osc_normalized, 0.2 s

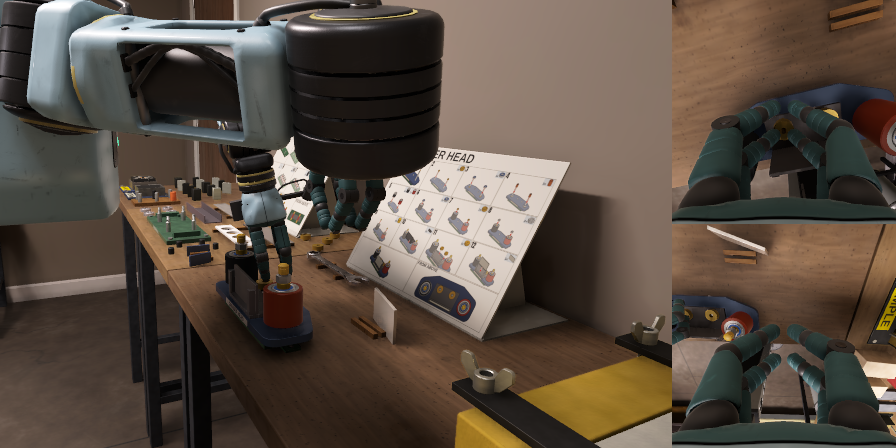R 364 -199 205, 0 0 -100, 5 -100 0, 6, tips 19 -11 131, 19 11 131, -19 11 131, -19 -11 131. L 363 28 78, 19 -6 -98, -24 -97 1, 7, tips 19 12 131, 19 -11 131, -19 -12 131, -19 12 131. Base. Camera 62 -745 334, 46 86 -21, 88 -47 3

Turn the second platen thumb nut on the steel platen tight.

[0.001, -0.002, -0.001, 0.000, 0.000, 0.000, 0.88, 0.000, 0.000, 0.000, 0.000, 0.000, 0.000, 0.000, 0.000, 0.000, 0.000, 0.000, 0.000, -0.011, 0.045, -0.002, -0.010, 0.054, 0.686, 0.87, 0.000, 0.000, 0.000, 0.000, 0.000, 0.000, 0.000, 0.000, 0.000, 0.000, 0.000, 0.000, 0.000, 0.000, 0.000]
